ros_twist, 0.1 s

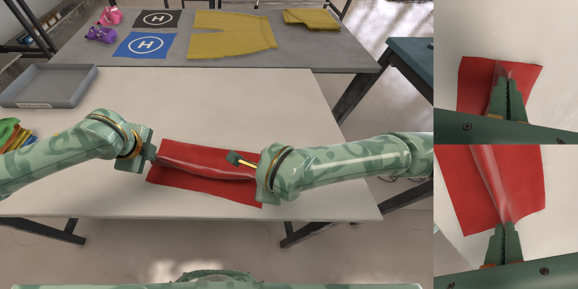R 374 -121 65, 38 -7 -92, 90 -19 39, 2. L 447 186 63, 37 -7 -92, 91 -17 38, 2. Base. Head 0 54. Camera 159 0 516, 59 0 -81, 0 -100 0

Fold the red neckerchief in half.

right_twist: {linear: {x: -0.026, y: 0.007, z: -0.065}, angular: {x: 0.02, y: -0.10, z: 0.00}}
right_gripper: {position: 0.000}
left_twist: {linear: {x: -0.025, y: 0.008, z: -0.062}, angular: {x: -0.03, y: -0.10, z: 0.00}}
left_gripper: {position: 0.000}
cmd_vel: {linear: {x: 0.000, y: 0.000}, angular: {z: 0.00}}
head: {pan: 0.00, tilt: 0.00}
